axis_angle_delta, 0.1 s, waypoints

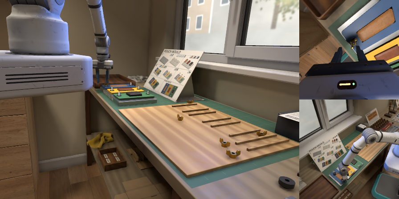R 482 437 68, 0 0 -100, 70 -72 0, 44. Base. Camera -95 -633 270, 64 73 -24, 76 -65 5

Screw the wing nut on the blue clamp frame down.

position: -0.9 0.4 0.0; rotation: -0.01 0.03 -1.00 0.3
base: -0.1 0.0 -0.1
